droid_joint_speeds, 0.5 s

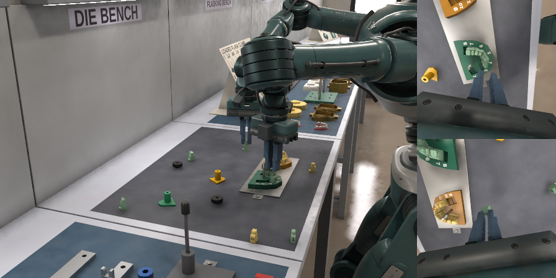R joints 102 7 -118 91 -77 63 -24, 433 11 935, 0 0 -100, 98 21 0, 7. L joints 95 47 -113 131 80 -73 151, 320 162 929, -1 1 -100, -91 40 1, 13. Torso joints 441. Base. Camera 100 1180 1355, 34 -88 -33, -93 -36 -1

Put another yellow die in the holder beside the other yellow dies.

[-0.06, -0.30, 0.21, -0.04, -0.05, 0.16, -1.10, 1.00, 0.14, 0.88, -0.15, 0.08, -0.05, -0.05, -1.99, 0.79, 0.000, 0.000, 0.000, 0.000]
